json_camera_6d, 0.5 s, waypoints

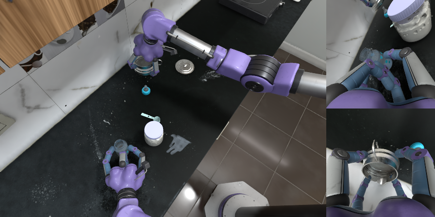R -88 -230 930, -21 26 94, -83 46 -31, 97, tips 0 -61 178, 66 1 179, 1 56 179, -58 0 179. L -157 166 769, -20 -62 76, 98 -16 13, 48, tips 0 25 176, -27 0 110, 3 -43 186, 15 0 140. Camera 1671, 4 -47 -88
{"right": {"position": [-0.088, -0.230, 0.930], "rotation": [0.513, 0.851, -0.116, -0.832, 0.459, -0.313], "gripper": 0.097, "thumb": [0.000, -0.061, 0.178], "index": [0.066, 0.001, 0.179], "middle": [0.001, 0.056, 0.179], "ring": [-0.058, 0.000, 0.179]}, "left": {"position": [-0.157, 0.166, 0.769], "rotation": [-0.040, -0.772, -0.635, 0.979, -0.159, 0.132], "gripper": 0.048, "thumb": [0.000, 0.025, 0.176], "index": [-0.027, 0.000, 0.110], "middle": [0.003, -0.043, 0.186], "ring": [0.015, 0.000, 0.140]}}

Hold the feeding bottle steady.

{"right": {"position": [-0.072, -0.254, 0.981], "rotation": [0.250, 0.953, -0.173, -0.942, 0.198, -0.272], "gripper": 0.082, "thumb": [0.000, -0.040, 0.173], "index": [0.032, 0.000, 0.170], "middle": [0.000, 0.023, 0.169], "ring": [-0.025, 0.000, 0.169]}, "left": {"position": [-0.157, 0.166, 0.770], "rotation": [-0.042, -0.772, -0.634, 0.979, -0.160, 0.130], "gripper": 0.033, "thumb": [0.000, 0.020, 0.174], "index": [-0.026, 0.000, 0.114], "middle": [0.000, -0.036, 0.184], "ring": [0.021, 0.000, 0.130]}}
